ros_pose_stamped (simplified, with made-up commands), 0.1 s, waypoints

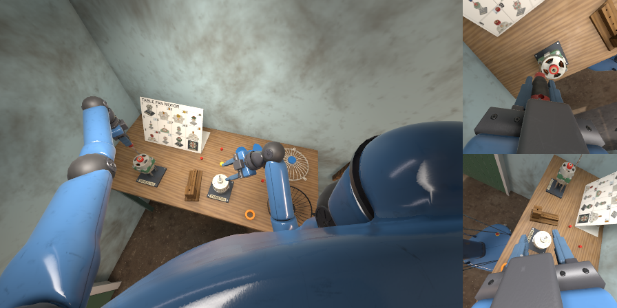R 391 -119 1126, 29 63 -72, 95 -9 30, 50. L 737 281 1098, 5 0 -100, -97 -24 -5, 31. Base. Camera 93 -25 1752, 50 -19 -84, -35 -94 0
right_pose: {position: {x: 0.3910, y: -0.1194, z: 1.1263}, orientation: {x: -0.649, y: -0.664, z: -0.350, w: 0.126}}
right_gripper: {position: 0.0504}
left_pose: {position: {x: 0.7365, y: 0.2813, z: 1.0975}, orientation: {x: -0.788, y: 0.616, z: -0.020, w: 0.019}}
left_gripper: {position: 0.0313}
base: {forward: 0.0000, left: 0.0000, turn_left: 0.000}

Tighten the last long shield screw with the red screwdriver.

right_pose: {position: {x: 0.3925, y: -0.1191, z: 1.1258}, orientation: {x: -0.652, y: -0.661, z: -0.349, w: 0.126}}
left_pose: {position: {x: 0.7370, y: 0.2813, z: 1.0926}, orientation: {x: -0.509, y: 0.860, z: -0.013, w: 0.025}}
left_gripper: {position: 0.0000}
base: {forward: -0.0002, left: 0.0000, turn_left: 0.000}
